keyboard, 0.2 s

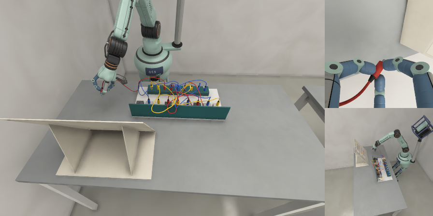R -330 536 602, -48 84 -23, -55 -50 -67, 14, tips 0 -14 132, 14 7 140, -12 8 132. Base. Camera 688, -2 74 67, 100 2 0

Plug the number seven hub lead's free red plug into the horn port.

> d14 r4 w4 i7 q11 j2 x14
